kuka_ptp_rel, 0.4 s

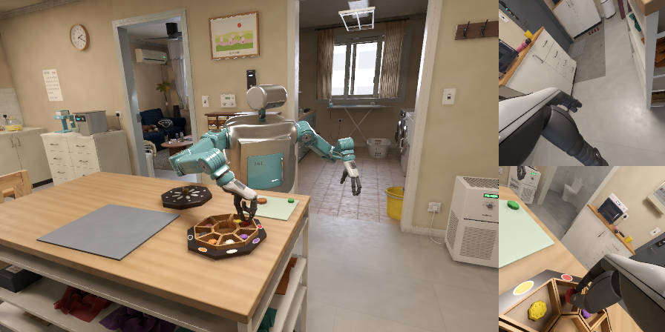R joints 92 42 -63 69 94 -73 -33, 652 -247 913, 0 0 -100, 57 82 0, 2, tips 15 35 124, 16 59 125, 7 44 63. L joints -19 47 39 144 57 -92 20, 332 387 815, -19 0 -98, -98 0 19, 96, tips 15 12 123, 21 -106 124, 4 -106 125. Torso joints 188. Base. Camera 1460 -458 1337, -92 26 -28, 28 96 -4

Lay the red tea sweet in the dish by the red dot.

R: PTP_REL {A1 -0.88, A2 0.56, A3 -2.29, A4 0.27, A5 0.94, A6 2.79, A7 -0.80}
R: GRIP(0.0)
L: PTP_REL {A1 -0.02, A2 -0.02, A3 0.13, A4 0.03, A5 0.08, A6 -0.04, A7 -0.03}
